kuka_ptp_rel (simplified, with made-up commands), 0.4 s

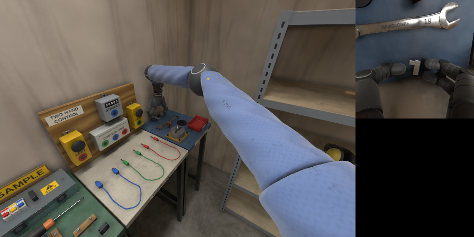R joints 100 4 -122 37 -72 31 11, 1076 -92 29, 7 6 -100, -43 90 3, 38, tips 0 -31 158, 15 30 160, -15 30 160. Torso joints 594. Base. Head -13 31. Camera 146 -24 582, 83 -20 -53, -23 -97 0

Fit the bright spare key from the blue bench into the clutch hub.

PTP_REL {A1 -1.11, A2 0.44, A3 0.67, A4 0.53, A5 0.95, A6 -1.28, A7 0.79}
GRIP(37.7)
SET_thumb({thumb_x 0.0, thumb_y -1.0, thumb_z 0.5})
